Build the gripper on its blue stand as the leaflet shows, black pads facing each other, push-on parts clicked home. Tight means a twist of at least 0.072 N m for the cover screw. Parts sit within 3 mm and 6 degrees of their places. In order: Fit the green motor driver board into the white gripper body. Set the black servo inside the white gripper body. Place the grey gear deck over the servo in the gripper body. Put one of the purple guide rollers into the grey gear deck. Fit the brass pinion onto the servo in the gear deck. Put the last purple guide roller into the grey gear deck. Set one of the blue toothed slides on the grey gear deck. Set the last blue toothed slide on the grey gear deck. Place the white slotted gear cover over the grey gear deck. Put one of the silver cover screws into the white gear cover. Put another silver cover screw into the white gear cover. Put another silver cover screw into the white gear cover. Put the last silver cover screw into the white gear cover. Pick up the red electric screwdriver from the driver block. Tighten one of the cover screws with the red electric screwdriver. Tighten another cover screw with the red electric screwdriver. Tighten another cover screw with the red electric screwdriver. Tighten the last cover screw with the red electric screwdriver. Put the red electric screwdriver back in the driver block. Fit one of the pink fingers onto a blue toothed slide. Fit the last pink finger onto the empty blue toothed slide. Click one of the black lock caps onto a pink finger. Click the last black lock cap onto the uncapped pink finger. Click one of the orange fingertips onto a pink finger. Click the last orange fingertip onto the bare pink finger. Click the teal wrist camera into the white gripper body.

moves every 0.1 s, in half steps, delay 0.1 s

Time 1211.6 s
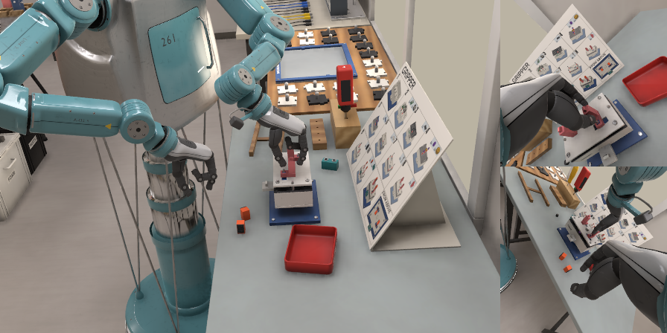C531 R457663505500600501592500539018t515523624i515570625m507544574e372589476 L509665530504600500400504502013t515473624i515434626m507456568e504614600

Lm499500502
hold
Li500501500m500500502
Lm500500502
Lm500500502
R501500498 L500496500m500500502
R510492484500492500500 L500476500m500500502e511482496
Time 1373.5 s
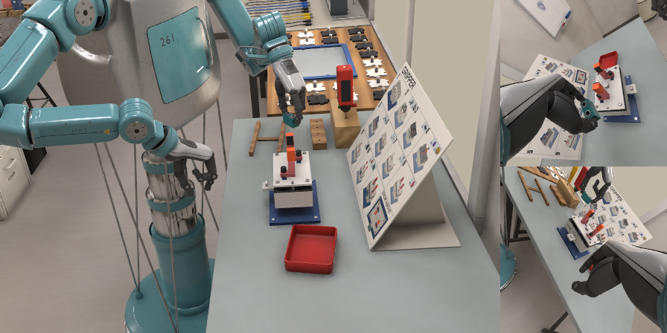C531 R458663505500600500592500539012t515528624i515566625m506544574e366603483 L508651561499600500455500589024t515480624i515427625m506456566e495641641

L444486425500538500500e554462450
L448508426500536500500e543464455
L459538435498536501500e520480471
L472564450498534501500e500496487
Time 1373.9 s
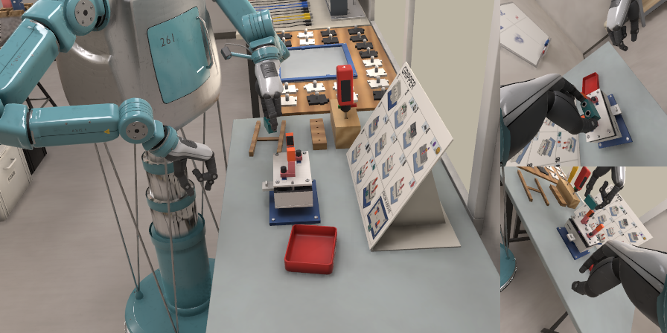C531 R458663505500600500592500539012t515528624i515566625m506544574e366603483 L497649547500600501479499598024t515480624i515427625m506456566e503635633

L484584469498530501500
L493592485498524501500
L499586496498514501500
L502574499
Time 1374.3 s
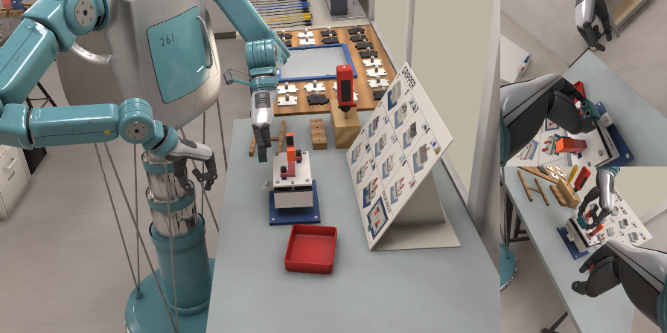C531 R458663505500600500592500539012t515528624i515566625m506544574e366603483 L493665540500600501501499600024t515480624i515427625m506456566e502635632

L502558501
L501540502
L500522500500500500500
hold
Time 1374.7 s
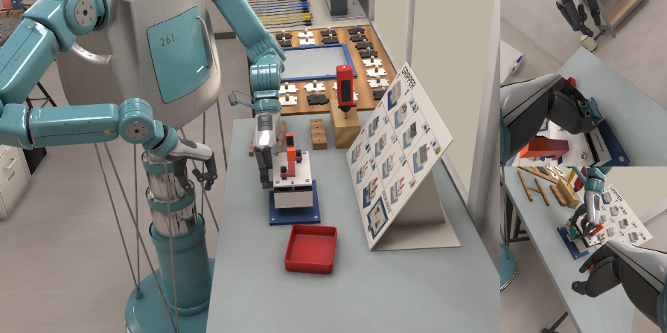C531 R458663505500600500592500539012t515528624i515566625m506544574e366603483 L493678540500600500503500600024t515480624i515427625m506456566e499637635

L500500500
hold
hold
L504502499499500502500
L506504498497498505500
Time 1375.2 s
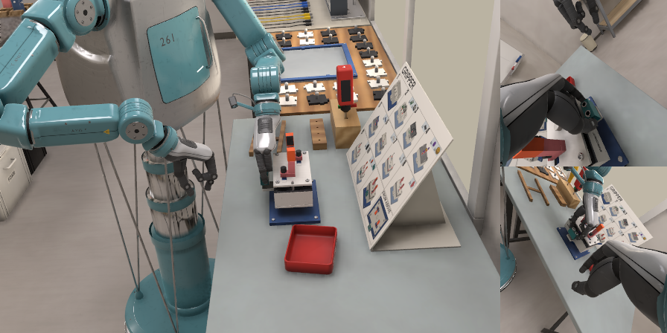C531 R458663505500600500592500539012t515528624i515566625m506544574e366603483 L493678540500600500503500600024t515480624i515427625m506456566e499637635

L506502498
hold
hold
hold
